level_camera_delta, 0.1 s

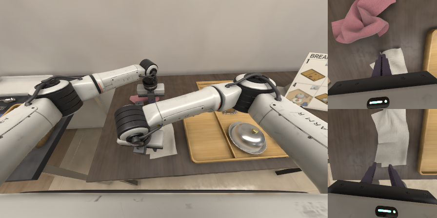R -64 453 154, 2 99 14, 100 0 -8, 45. L -64 507 407, 0 100 0, 100 0 6, 2. Base. Head 0 52. Camera 1361, 0 78 62, 100 0 0

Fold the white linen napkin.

R499509503497500501500 L500500500500500500501 B500500500 E501500
